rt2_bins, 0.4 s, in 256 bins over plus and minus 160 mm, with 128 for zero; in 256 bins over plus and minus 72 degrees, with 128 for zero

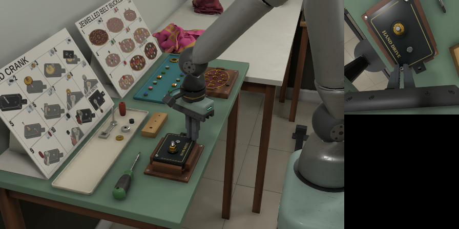R 406 18 61, 0 0 -100, 92 -40 0, 7. Camera 129 976 729, 28 -81 -52, -95 -32 -1

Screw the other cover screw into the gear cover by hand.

0 127 128 128 128 128 37 255
